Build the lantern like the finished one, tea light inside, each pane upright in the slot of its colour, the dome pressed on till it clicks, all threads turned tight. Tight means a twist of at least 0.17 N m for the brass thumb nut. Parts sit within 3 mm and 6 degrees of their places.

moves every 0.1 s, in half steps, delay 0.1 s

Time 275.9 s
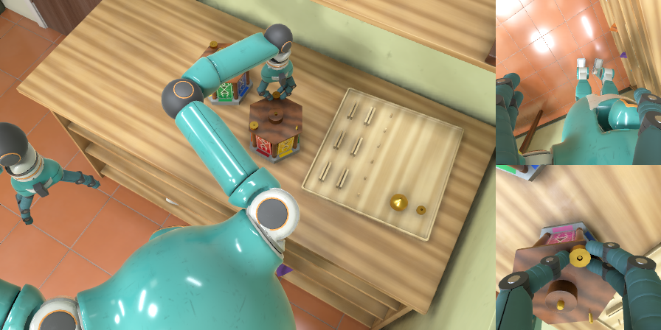C563 R513776449500600500594500535016t500483645i512516647m488516646e458710399 L396719344500600499588501547126t500575645i512426647m488426647e337686305

R501498502500586500500
R501500502500606500500
R501500502500610500500
R501500502500610500500
R503500501500612500500
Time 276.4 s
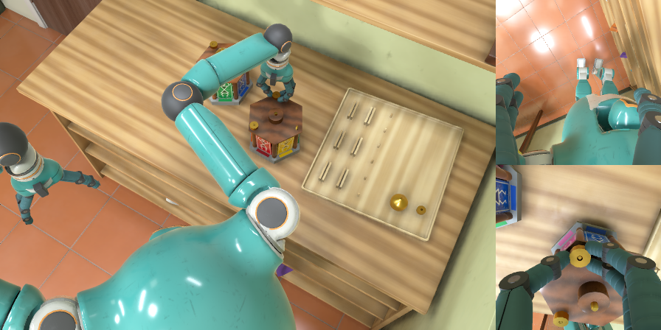C563 R513776449500600500589500454016t500483645i512516646m488516646e458714399 L396719344500600499588501547126t500575645i512426647m488426647e337686305

R503500501500612500500
R502500499500610500500
R502500499500612500500
R503500498498612501500
R503500498498610501500
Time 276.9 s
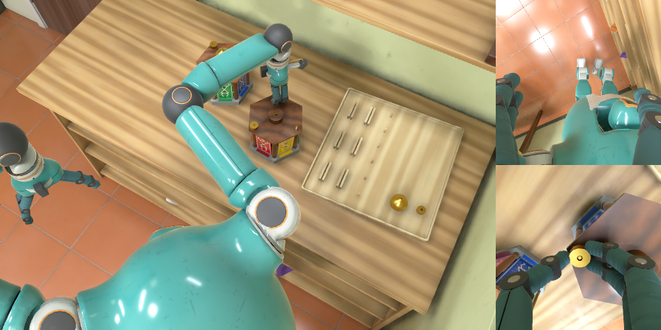C563 R514776449500600500494500400016t500483645i512515646m488516646e458717400 L396719344500600499588501547126t500575645i512426647m488426647e337686305

R502500499500610500500e501502502
R501500497500612500500
R501500497500612500500
R501500497500610500500
R501500497500610500500
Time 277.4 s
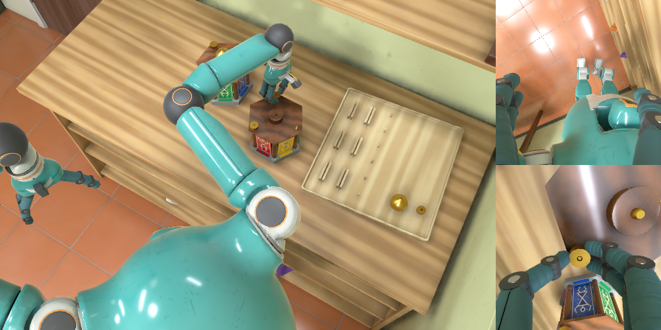C563 R514776449500600501411500454016t500483645i512515646m488516646e457719400 L396719344500600499588501547126t500575645i512426647m488426647e337686305

R501500497498610501500
R501500497498612501500
R499500498500610500500
R499500498500610500500e499500498
R499500498500612500500
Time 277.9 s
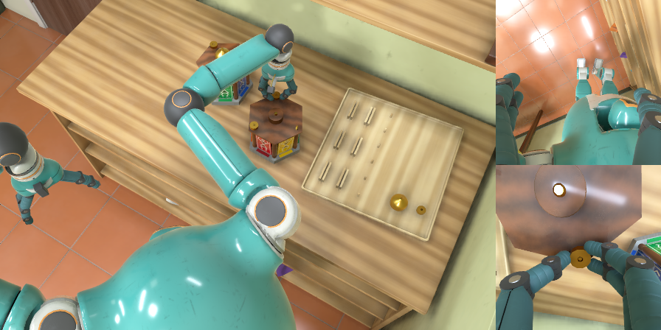C563 R514776449500600500410500543015t500484645i512515646m488517646e457721400 L396719344500600499588501547126t500575645i512426647m488426647e337686305

R500500500500612500500
R500500500500612500500
R500500500498612501500t500508497i500494498
R500500500498612501500t500507497i500495498m500494498
R500500500500610500500t500506498m500495499
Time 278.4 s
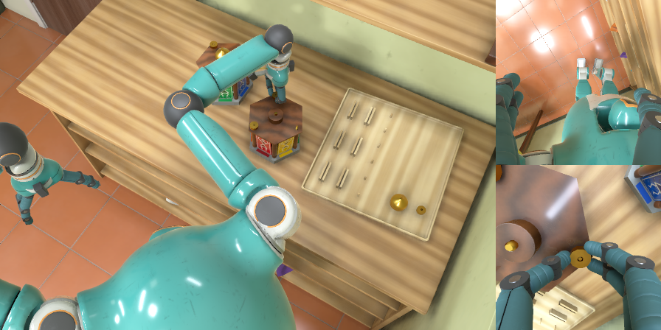C563 R514776449499600500492500600015t500484645i512515646m488517646e457722400 L396719344500600499588501547126t500575645i512426647m488426647e337685305

R500500500500610500500
R500500500500604500500t500508497i500494498m500494498
R500500500500564500500t500509497i500493498m500492498
R500500500500524500500t500510496
hold
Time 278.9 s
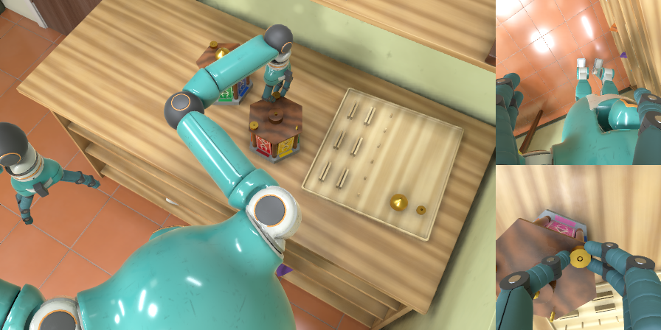C563 R513776449499600500566500575015t500483645i512515646m488516646e457723400 L396719344500600499588501547126t500575645i512426647m488426647e337685305

R502500499i500493497
Rt500507497i500495498m500495498
Rt500502499i500498499m500498499
Rt500499500i500501500m500501500
Rt500498500i500502500m500502500
Rt500497500i500503500m500504500
Rm500503500
Ri500502500m500502500
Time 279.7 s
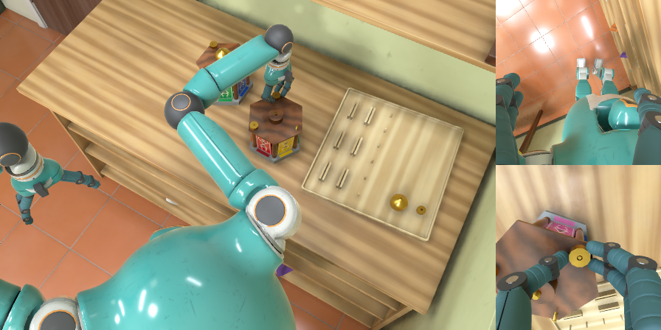C563 R514776449499600500566500575022t500480645i512518646m488520646e457723400 L396719344500600499588501547126t500575645i512426647m488426647e337685305

hold
Ri500502500
Rt500499500
R500500500500492500500
R500498500500452500500i500501500e500490500
R500498500500408500500
R500498500500390500500
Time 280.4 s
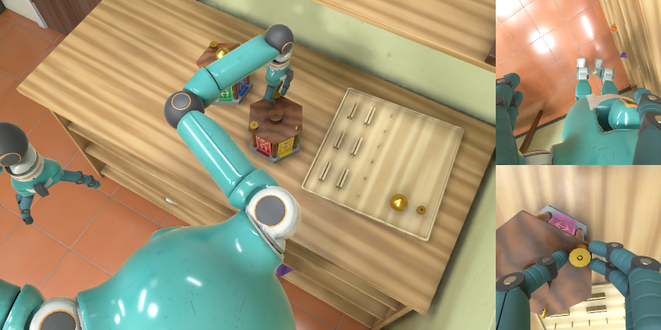C563 R514776449499600500526500596024t500478645i512520647m488520646e457722400 L396719344500600499588501547126t500575645i512426647m488426647e337686305

R502498499500386500500
R503498501500384500500
R503500501502384499500e500490500
R501500502502382499500
R500500500500384500500
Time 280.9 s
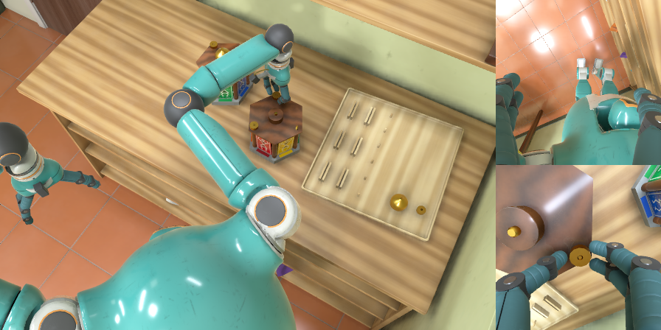C563 R514776449500600500427500568025t500478645i512520647m488520646e457720400 L396719344500600499588501547126t500575645i512426647m488426647e337686305

R500500500500384500500
R501500502500384500500
R499500503500384500500e502490499
R498500501500384500500
R500500500500384500500
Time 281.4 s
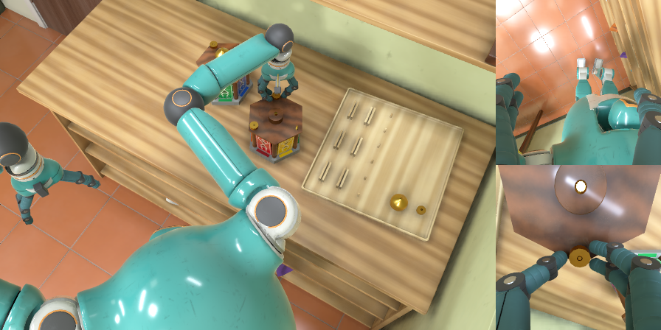C563 R514776449500600500405500467025t500478645i512520647m488520646e458719400 L396719344500600499588501547126t500575645i512426647m488426647e337685305

R500502500500384500500
R499500503500386500500
R498500501500384500500e499486498
R500500500500384500500
R500498500503384501500
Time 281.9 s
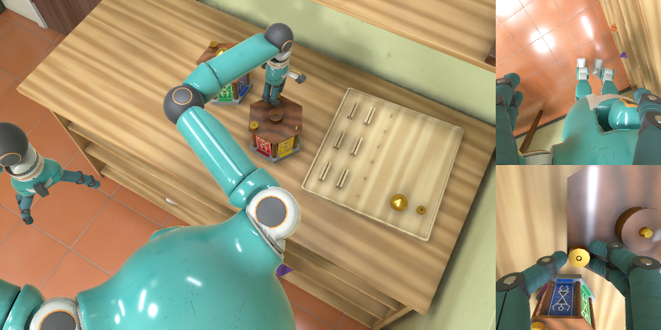C563 R514776449500600500474500404025t500478645i512520647m488520646e458717400 L396719344500600499588501547126t500575645i512426647m488426647e337686305

R498500501503384501500
R497500499500384500500
R499500498500384500500
R500500500500384500500e502484499
R500500500502384499500
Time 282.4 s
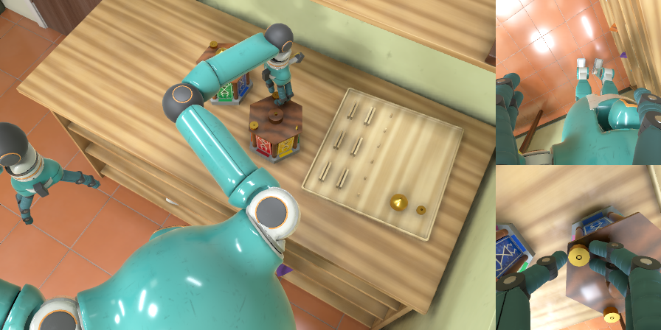C563 R514776449499600500573500432025t500478645i512520647m488520646e458714399 L396719344500600499588501547126t500575645i512426647m488426647e337686305

R497500499502384499500
R499502498500384500500
R499502498500392500500
R500500500500432500500
R500500500500474500500
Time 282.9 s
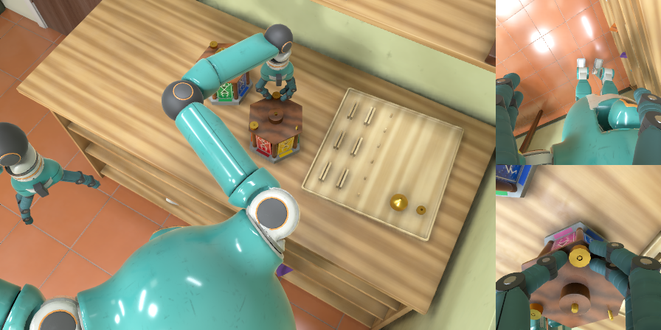C563 R513776449500600500598500518025t500478645i512520647m488520646e458711399 L396719344500600499588501547126t500575645i512426647m488426647e337686305

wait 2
Rt500504500i500496500m500496500
Ri500495500
Rt500504500m500496500
Rt500501500i500499500m500501500
Rt500508497i500495498m500495498
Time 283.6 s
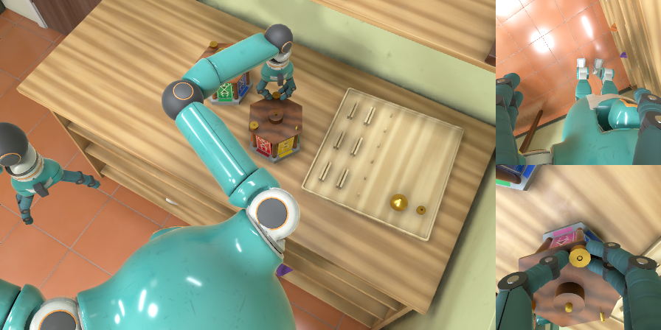C563 R513776449499600500598501520018t500482645i512517647m488518646e458711399 L396719344500600499588501547126t500575645i512426647m488426647e337686305

Rt500515494i500489496m500489496
R500500500500508500500t500520491i500485494m500485494
R500498500500544500500
R501498502500582500500t500520491i500485494m500485495
R501498502500602500500e501504502
R503498501500604500500
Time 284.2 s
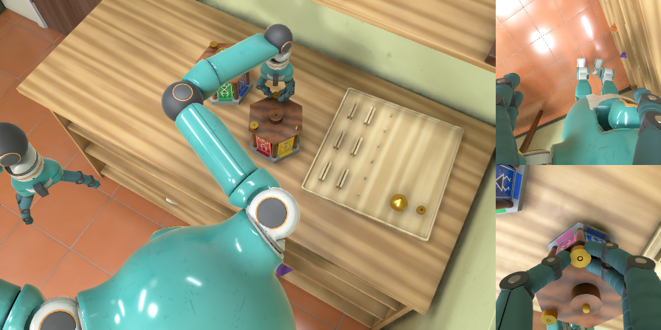C563 R513777449499600500592501460013t500484645i512515646m488515646e458713399 L396719344500600499588501547126t500575645i512426647m488426647e337686305

R503500501500604500500
R502500499500606500500
R502500499498604501500
R502500499498606501500
R502500499500606500500
